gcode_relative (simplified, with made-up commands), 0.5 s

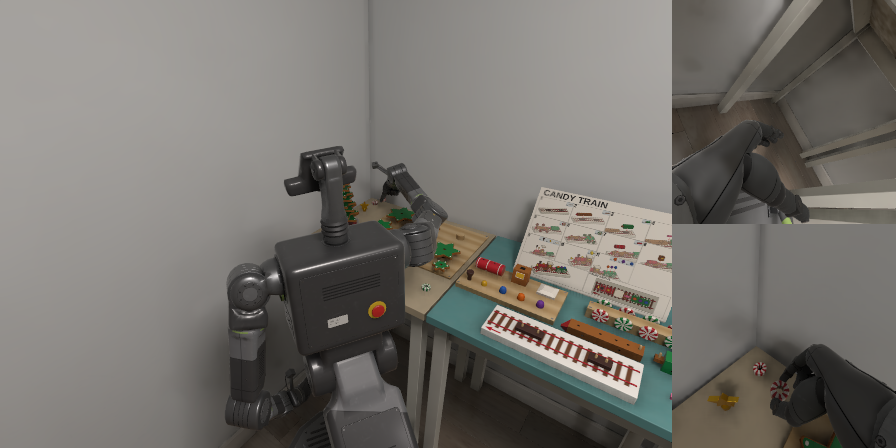R 716 -464 916, 29 29 -91, 72 -70 0, 14, tips 15 26 124, 15 66 125, 7 44 71, -10 40 63, -21 39 57. L 181 0 493, -18 -96 -22, -94 10 33, 96, tips 15 12 123, 21 -106 124, 4 -106 125, -13 -107 122, -28 -104 102. Base. Camera -709 231 1670, 83 -27 -49, -33 -94 -6

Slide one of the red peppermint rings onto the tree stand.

T1 G91 G1 X-62.9 Y74.6 Z66.1 A0.0 B-0.1 C14.6 S0.0
T1 M100 (thumb) 1.0 7.3 -1.7
T1 M100 (index) 0.9 -8.3 -2.6
T1 M100 (middle) 0.1 0.2 -4.6
T1 M100 (ring) 0.1 -0.2 -2.6
T1 M100 (little) -0.7 0.6 -3.2
